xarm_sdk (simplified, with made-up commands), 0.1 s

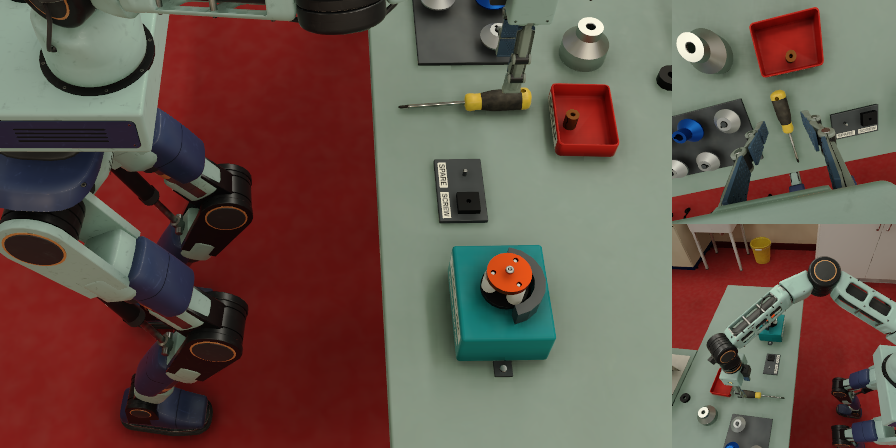R 598 84 862, -1 0 -100, 3 -100 0, 60. Base. Camera 337 -857 1891, 1 54 -84, 100 0 1
arm.set_servo_cartesian([597.7, 84.0, 861.8, 179.9, 0.6, 1.9])
arm.set_gripper_position(370)
base.move(0.0, 0.0, 0.0)

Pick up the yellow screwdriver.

arm.set_servo_cartesian([600.3, 84.5, 852.4, 179.5, 3.7, 1.9])
arm.set_gripper_position(348)
base.move(-0.1, 0.0, 0.0)
